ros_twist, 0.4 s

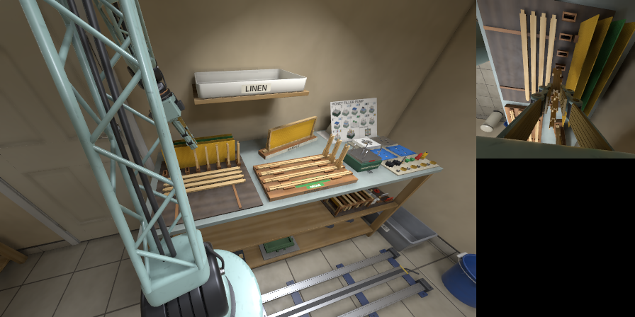R -7 -597 207, -34 1 -94, -2 -100 0, 21. Base. Head -106 37. Camera -44 126 629, -22 -77 -60, -96 27 0

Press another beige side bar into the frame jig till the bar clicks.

twist: {linear: {x: -0.089, y: 0.183, z: 0.011}, angular: {x: 0.00, y: 0.00, z: 0.00}}
gripper: {position: 0.010}
cmd_vel: {linear: {x: 0.000, y: 0.000}, angular: {z: 0.000}}
head: {pan: 0.00, tilt: 0.00}
